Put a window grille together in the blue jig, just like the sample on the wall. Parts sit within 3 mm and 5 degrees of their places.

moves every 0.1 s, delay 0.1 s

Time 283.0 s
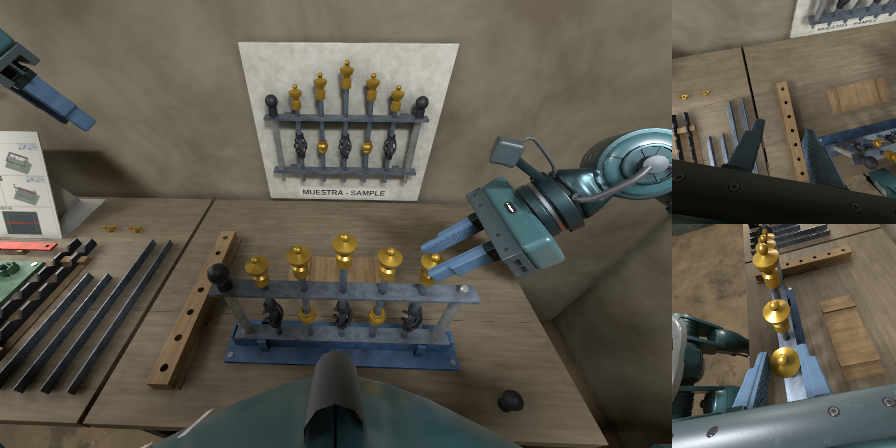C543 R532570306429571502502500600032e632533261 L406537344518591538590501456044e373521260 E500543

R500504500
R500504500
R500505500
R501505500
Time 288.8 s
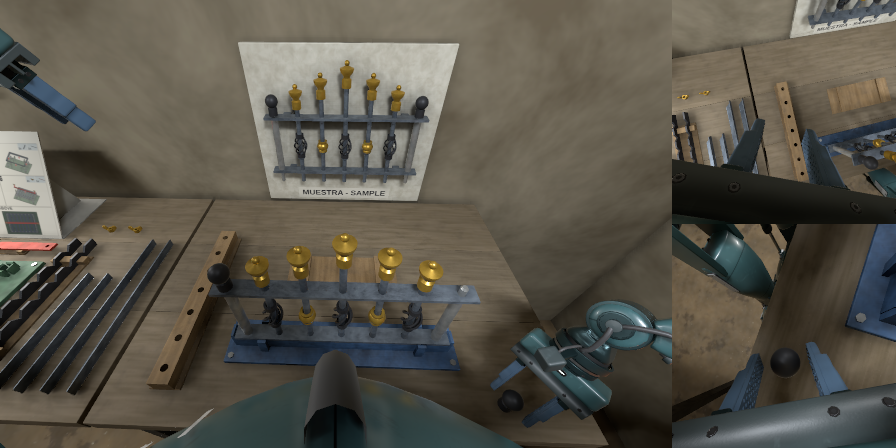C543 R576632280459588477452500588050e636542243 L406537344518591538590501456044e373521260 E500543

hold
hold
hold
R500500500500500500460
R500500500500500500460
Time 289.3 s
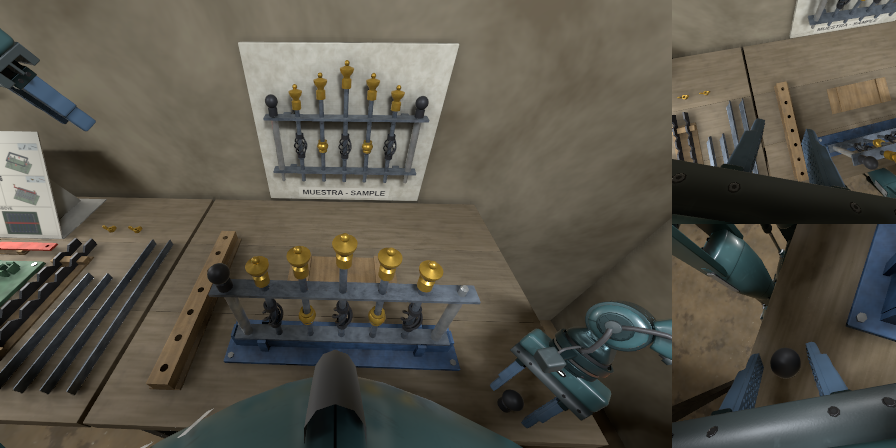C543 R576632280459588477452500588044e636542243 L406537344518591538590501456044e373521260 E500543

R500500500500500500460
R500500500500500500465
hold
hold
R500495500
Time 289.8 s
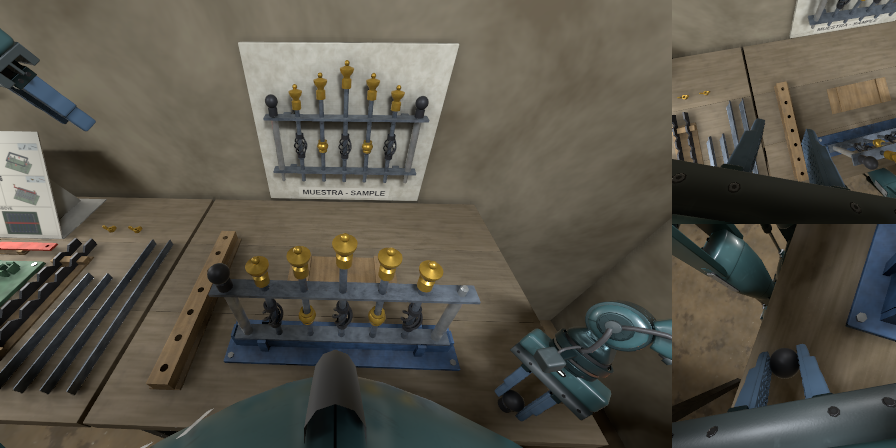C543 R576632280459588477452500588029e636542243 L406537344518591538590501456044e373521260 E500543

R500487500
R499475502
R497464506500501500500
R493456511499503500500
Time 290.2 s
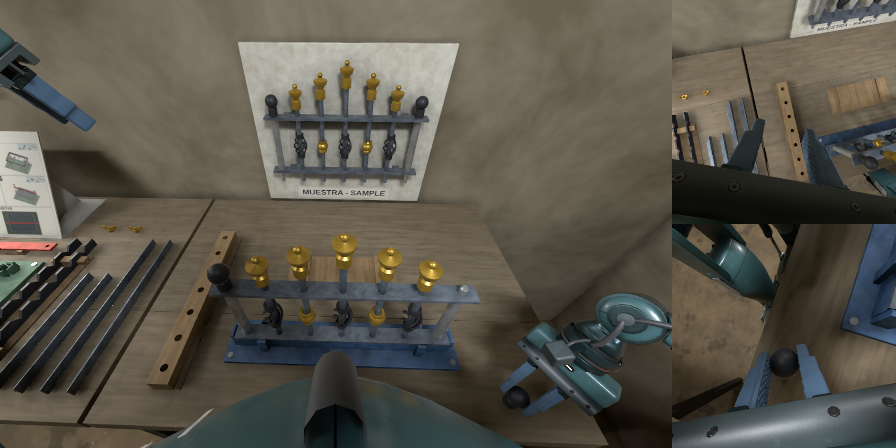C543 R576623281459589478452500588029e636540239 L406537344518591538590501456044e373521260 E500543

R489453517499505500500
R486452521500506501500
R485452522500507501500
R486452522500507500500
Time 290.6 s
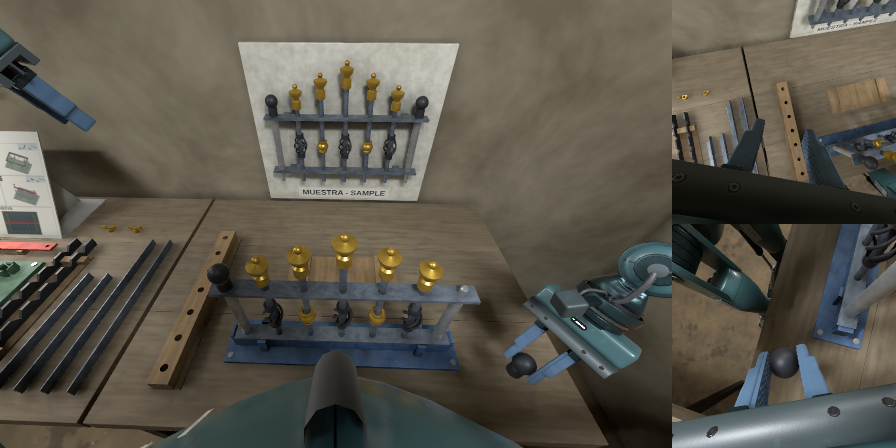C543 R571603288457588481460500592029e636538239 L406537344518591538590501456044e373521260 E500543

R486452522500506500500
R486452523500506500500
R486452523500507500500
R485457523500506501500
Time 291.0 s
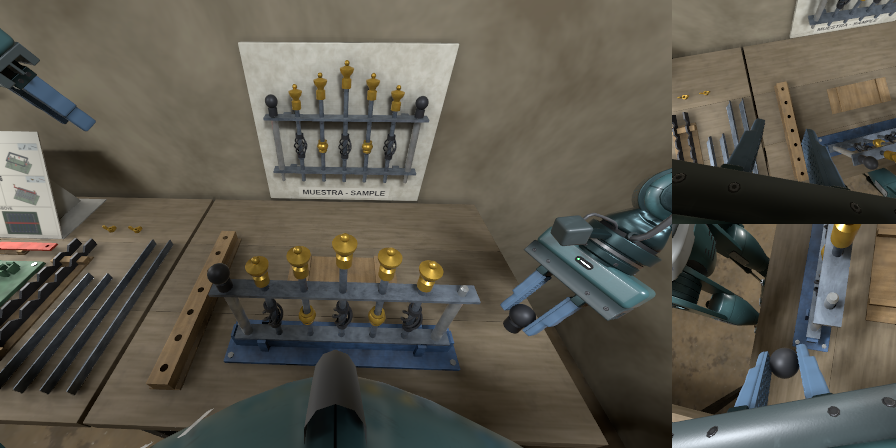C543 R565583298456589485469501595029e635537247 L406537344518591538590501456044e373521260 E500543

R484466524500506501500e494490527 Le500500500
R486478522500505500500
R489489519500503500500
R492497512500502500500
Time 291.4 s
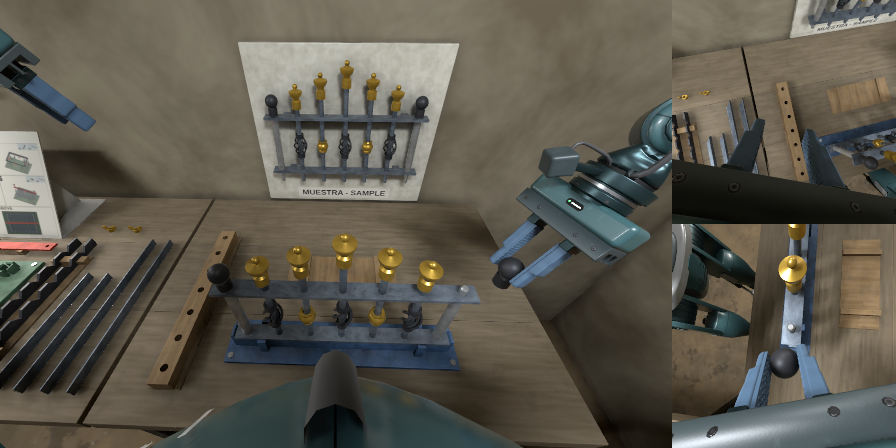C543 R559572307455588488475501597029e633534258 L406537344518591538590501456044e373521260 E500543

hold
hold
hold
hold
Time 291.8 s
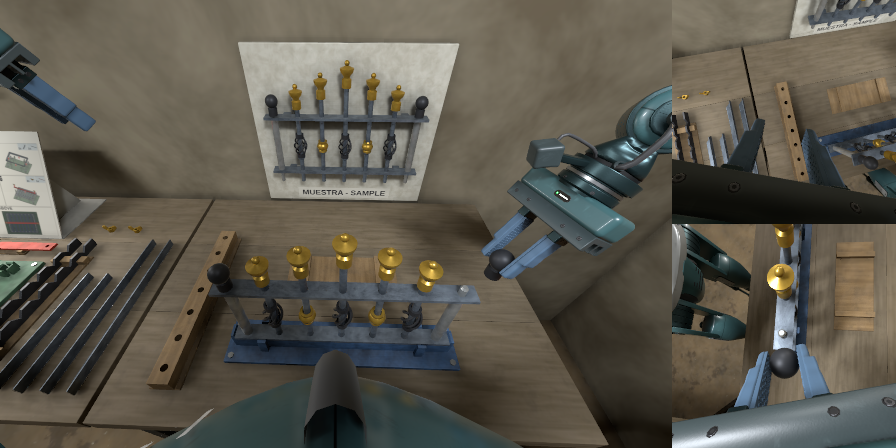C543 R558572308455588489476500597029e632534259 L406537344518591538590501456044e373521260 E500543

hold
R501500499
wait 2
R500500500
hold
R499500500
R494500498
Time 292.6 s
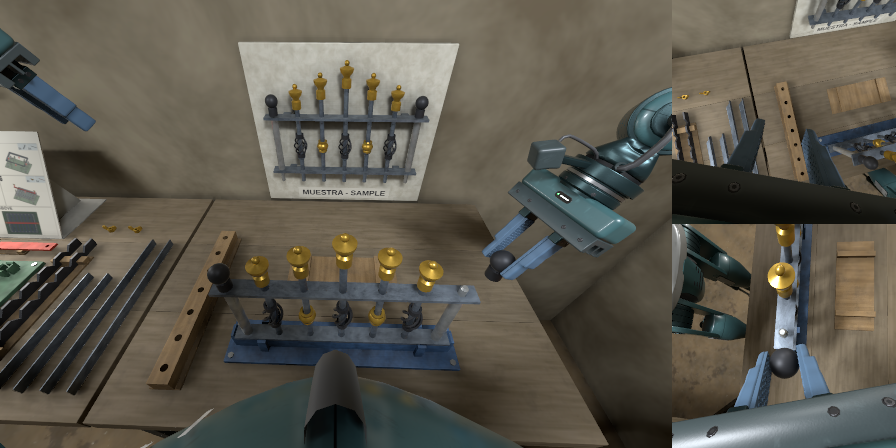C543 R558573308455588489476500597029e632534259 L406537344518591538590501456044e373521260 E500543

R487500496
R481501495
R480502495
R484505496
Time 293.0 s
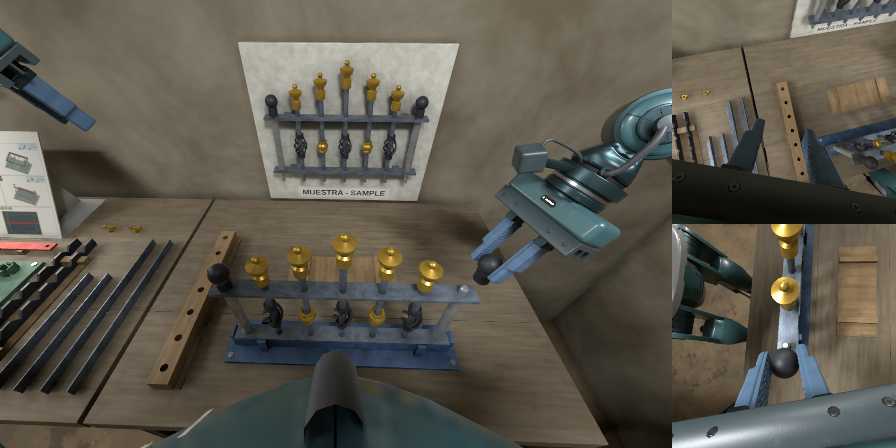C543 R551573306455589489476501597029e631534263 L406537344518591538590501456044e373521260 E500543

R489507497
R495505498
hold
hold
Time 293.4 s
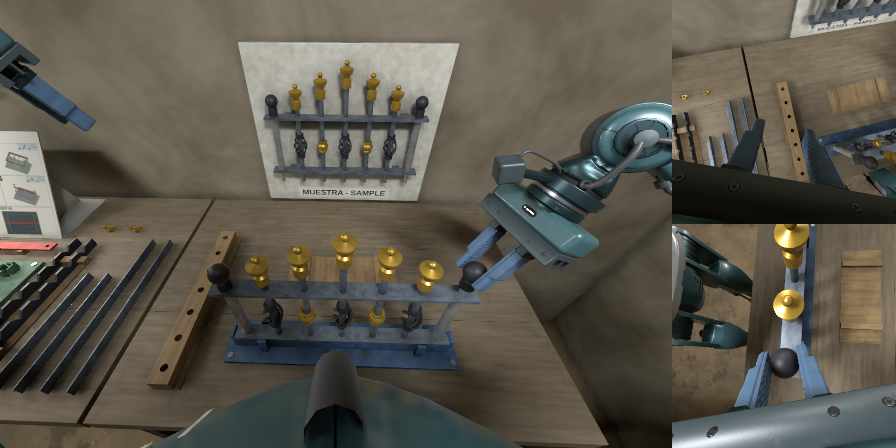C543 R548575305455588489476500597029e630534264 L406537344518591538590501456044e373521260 E500543

hold
R500500500
R500501500
R500503500
R500504500
R500504500
R500504500
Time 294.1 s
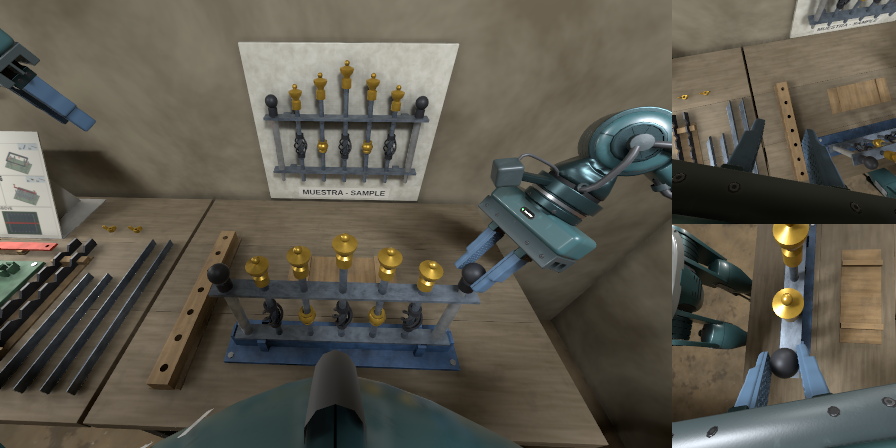C543 R548577305455588489476500597029e630534264 L406537344518591538590501456044e373521260 E500543

R500504500
R500504500
R500504500
R500505500
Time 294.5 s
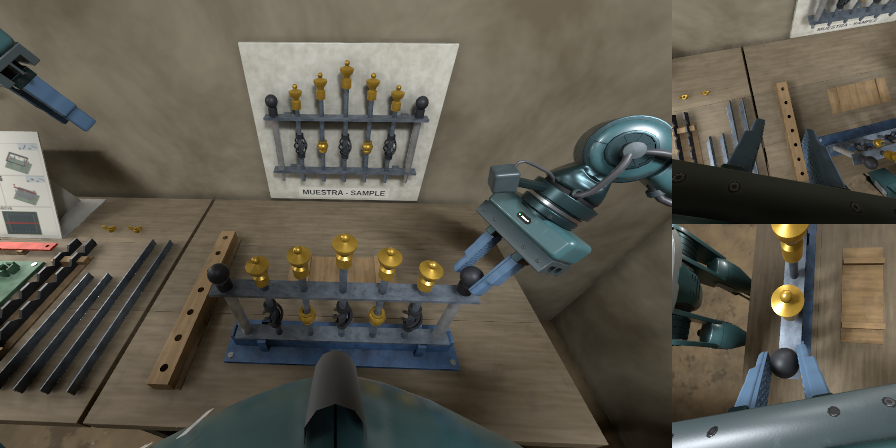C543 R548579305455588489476500597029e630535264 L406537344518591538590501456044e373521260 E500543

R500505500
R500504500
R500503500
R501504500
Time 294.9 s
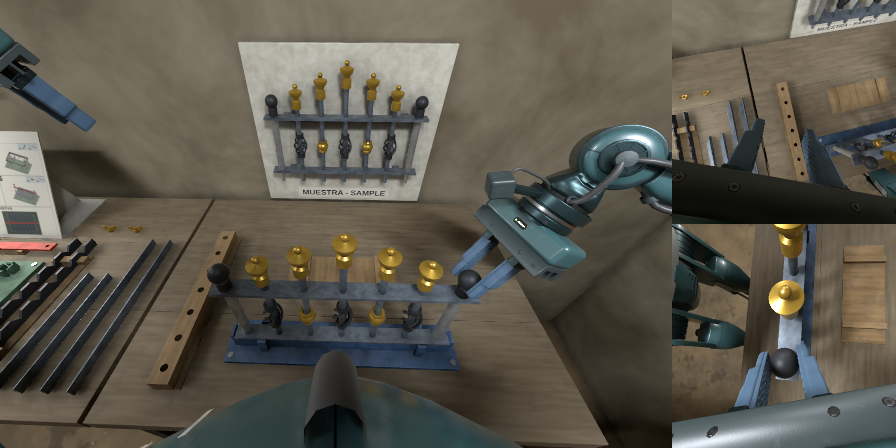C543 R548580305455588489476500597029e631535264 L406537344518591538590501456044e373521260 E500543

R500500500
hold
hold
hold
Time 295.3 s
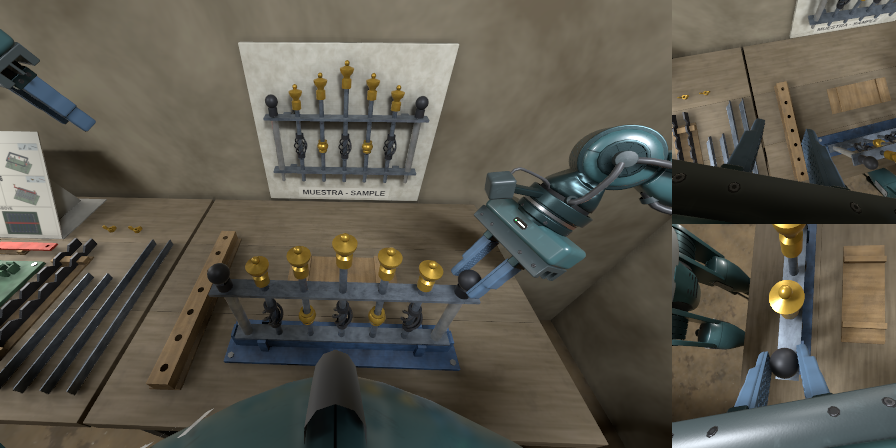C543 R548580305455588489476500597029e631535264 L406537344518591538590501456044e373521260 E500543

hold
hold
R500500500500500500511
hold
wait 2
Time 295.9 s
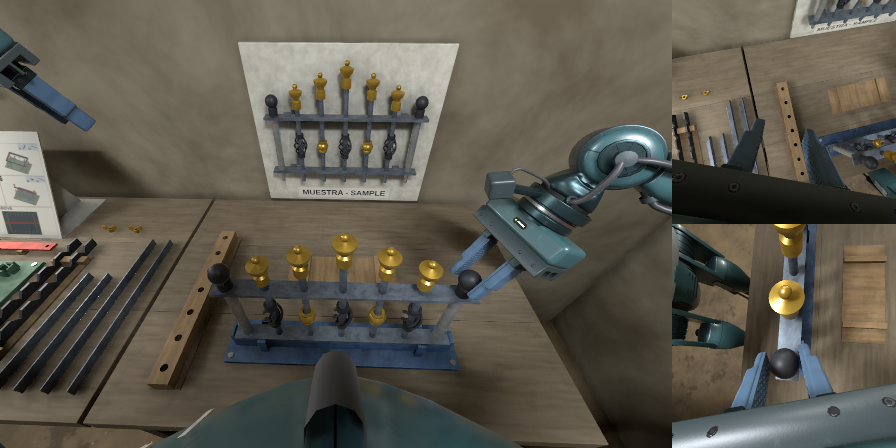C543 R548580305455588489476500597040e631535264 L406537344518591538590501456044e373521260 E500543

hold
R505496501
R512489502
R520481506
